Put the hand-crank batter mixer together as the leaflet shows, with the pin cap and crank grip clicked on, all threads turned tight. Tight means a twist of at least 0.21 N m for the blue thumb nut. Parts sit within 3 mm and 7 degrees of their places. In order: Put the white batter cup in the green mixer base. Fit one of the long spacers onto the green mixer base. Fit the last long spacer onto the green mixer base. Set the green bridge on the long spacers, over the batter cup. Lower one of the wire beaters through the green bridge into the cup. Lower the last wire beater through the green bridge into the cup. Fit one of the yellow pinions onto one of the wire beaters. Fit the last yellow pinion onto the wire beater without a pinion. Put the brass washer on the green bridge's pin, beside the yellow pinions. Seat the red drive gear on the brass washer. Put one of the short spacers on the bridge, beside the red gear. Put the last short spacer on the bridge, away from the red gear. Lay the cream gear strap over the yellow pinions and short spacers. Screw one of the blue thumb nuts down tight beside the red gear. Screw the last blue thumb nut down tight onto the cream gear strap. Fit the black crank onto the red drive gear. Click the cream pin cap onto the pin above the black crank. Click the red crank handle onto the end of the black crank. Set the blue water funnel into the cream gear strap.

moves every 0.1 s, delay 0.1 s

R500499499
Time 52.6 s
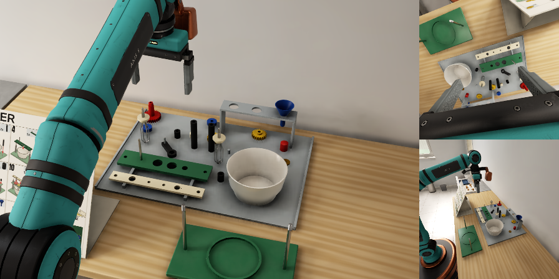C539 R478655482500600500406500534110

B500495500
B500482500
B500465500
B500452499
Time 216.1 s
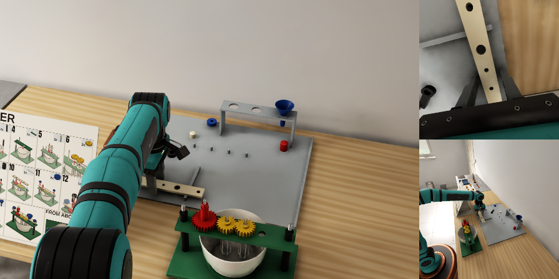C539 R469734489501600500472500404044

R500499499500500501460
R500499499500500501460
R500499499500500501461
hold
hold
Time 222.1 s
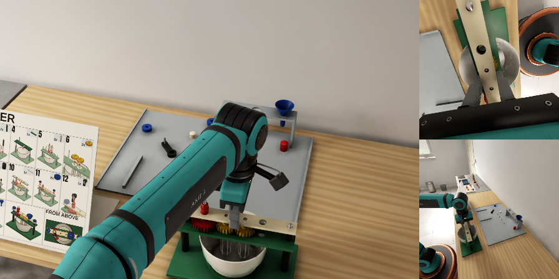C539 R516705431500600499476499403029

hold
hold
R499500499
R499501499
hold
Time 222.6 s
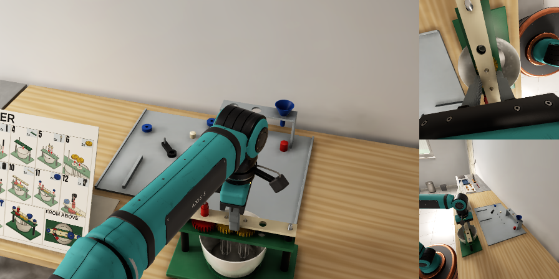C539 R516706431500600499476499403029

hold
hold
R500499500500500500510
hold
hold
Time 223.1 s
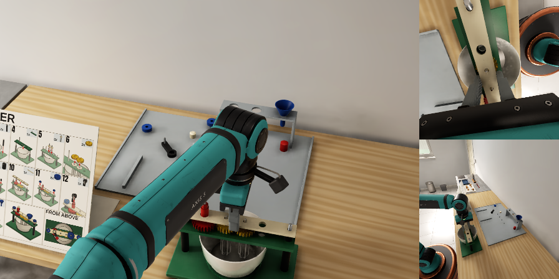C539 R516706431500600499476499403032

R499499499
hold
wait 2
R500491499
R499482501
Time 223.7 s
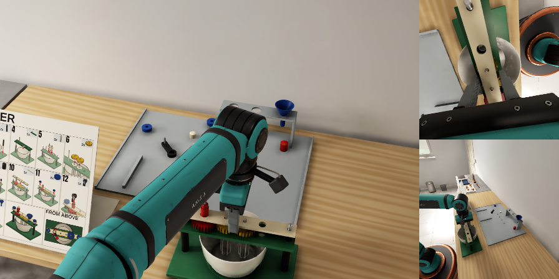C539 R516706431500600499476499403039

R495474509
R489473520
R480484538
R473497551500500500505
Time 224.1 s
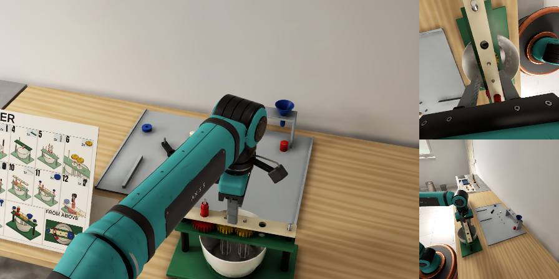C539 R515700434500600499475499403039

R468508561
R466513565
R465514566
R465515566
